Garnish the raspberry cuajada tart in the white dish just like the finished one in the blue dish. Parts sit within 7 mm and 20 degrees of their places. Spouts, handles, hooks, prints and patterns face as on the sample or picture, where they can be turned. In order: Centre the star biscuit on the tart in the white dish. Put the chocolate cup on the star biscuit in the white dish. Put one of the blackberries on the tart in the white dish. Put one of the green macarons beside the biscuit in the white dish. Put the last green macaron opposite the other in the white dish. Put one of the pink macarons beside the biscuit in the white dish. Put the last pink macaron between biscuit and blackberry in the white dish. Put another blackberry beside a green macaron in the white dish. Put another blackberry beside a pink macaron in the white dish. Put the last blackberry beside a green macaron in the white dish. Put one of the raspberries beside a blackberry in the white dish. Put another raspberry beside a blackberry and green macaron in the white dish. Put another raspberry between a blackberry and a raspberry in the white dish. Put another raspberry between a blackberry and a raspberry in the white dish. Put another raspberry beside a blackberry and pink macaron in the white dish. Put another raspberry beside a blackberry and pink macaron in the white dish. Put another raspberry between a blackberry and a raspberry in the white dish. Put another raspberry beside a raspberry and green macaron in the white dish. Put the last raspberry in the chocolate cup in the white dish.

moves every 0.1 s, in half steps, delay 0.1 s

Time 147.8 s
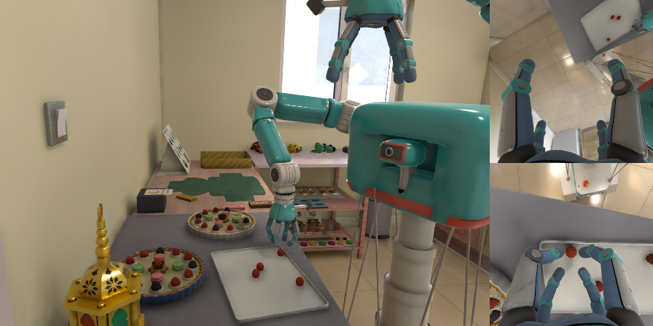C512 R530618495500600500454500411034t500477623i524500623m500524624r476500624e515515546 L548496385499600500452499588126t500573623i573500623m500427623r427500623e611475390

R502534501t500505500i495500500m500494500r506500500
R500522500500500500500t500505500i495500500m500494499r507500499
R502512501t500505500i495500500m500494499r506500499
Rt500505500i495500500m500494500r506500500
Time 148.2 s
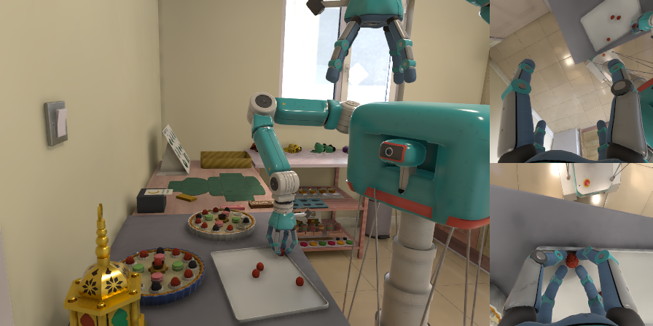C512 R530624495500600500454500411020t500483623i518500623m500516623r484500623e515520544 L547496385499600500452499588126t500573623i573500623m500427623r427500623e611475390

Rt500505500i495500500m500495500r505500500
Rt500501499i498500499m500498499r502500499
Rt500503498i494500497m500495497r506500497
hold
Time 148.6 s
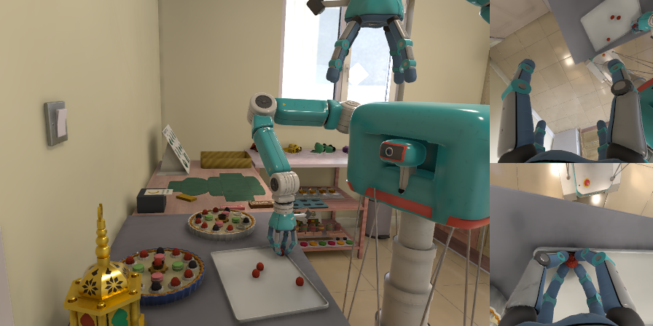C512 R530624495500600500454500411017t500485623i516500623m500515623r486500624e515520544 L547496385499600500452499588126t500573623i573500623m500427623r427500623e611475390

R500496500r505500497
R500492500i495500498
R500484500
R501474503
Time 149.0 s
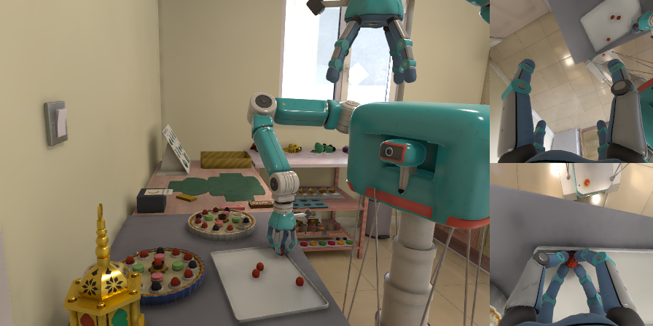C512 R530623495500600500454500411016t500485623i515500623m500515623r486500623e515519545 L547496385499600500452499588126t500573623i573500623m500427623r427500623e611475390

R496460512e503468513
R489448526
R476448551500502500500
R466456575500504500500
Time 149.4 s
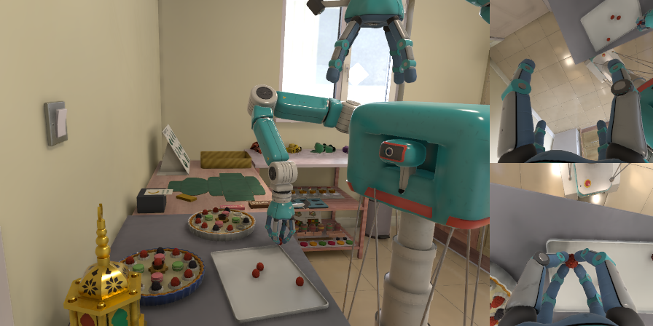C512 R528613501500600500453500412016t500485623i515500623m500515623r486500623e516511553 L548496385499600501452499588126t500573623i573500623m500427623r427500623e611475390

R459470589500506500500
R457480593500508500500e518476592
R453488595502508501500
R453492595502508501500e528498595
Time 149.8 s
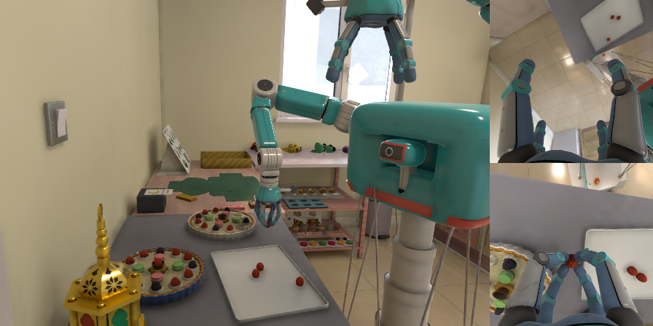C512 R518609521500600500449500414016t500485623i515500623m500515623r486500623e520505573 L548496385499600500452499588126t500573623i573500623m500427623r427500623e611475390

R454496598500510500500e533508593
R453498600500510500500e537506586
R452498597502508501500
R453498595502508501500
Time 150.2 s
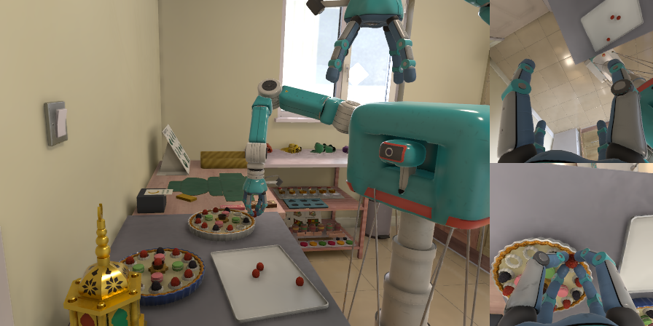C512 R508609542500600500443500418016t500485623i515500623m500515623r486500623e527506592 L548495385499600500452499588126t500573623i573500623m500427623r427500623e611475391

R454498593500508500500
R456498590500506500500
R463500576
R472504560502502501500
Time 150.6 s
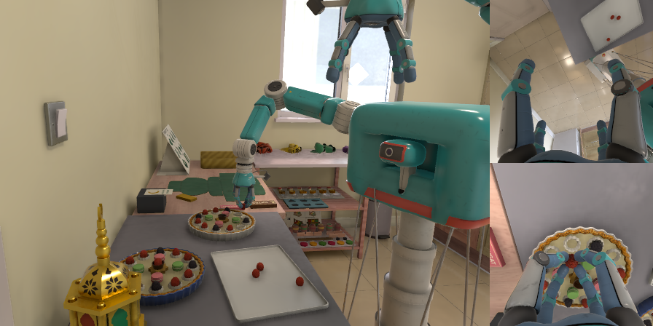C512 R500609561500600500440500420016t500485623i515500623m500515623r486500623e534507602 L548496385499600500452499588126t500573623i573500623m500427623r427500623e611475391

R482508540
R491510522
R495506509
hold
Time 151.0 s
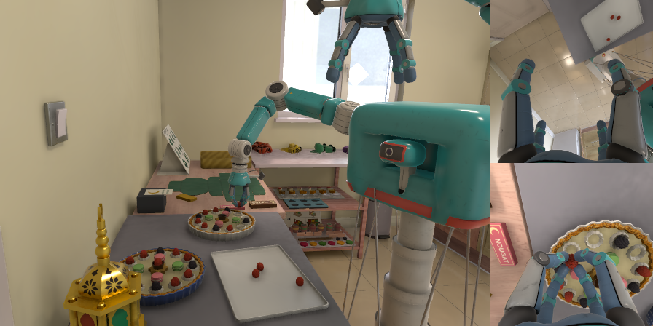C512 R497611567500600501439501421016t500485623i515500623m500515623r486500623e535508603 L547496385499600500452499588126t500573623i573500623m500427623r427500623e611475391

hold
R502496501
R502500501
R502516501
R503532499
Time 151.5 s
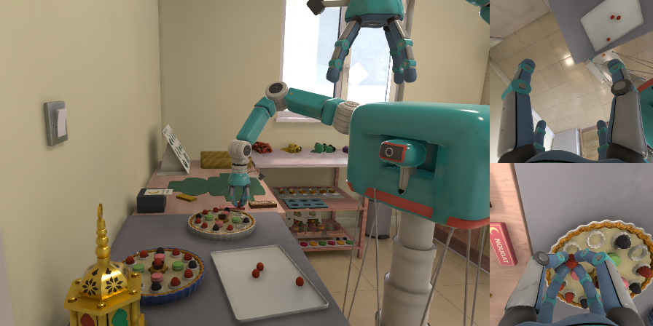C512 R497613567500600501439501421016t500485623i515500623m500515623r486500623e534509602 L548496385499600500452499588126t500573623i573500623m500427623r427500623e611475391

R503532499
R502520501
R502508501
hold
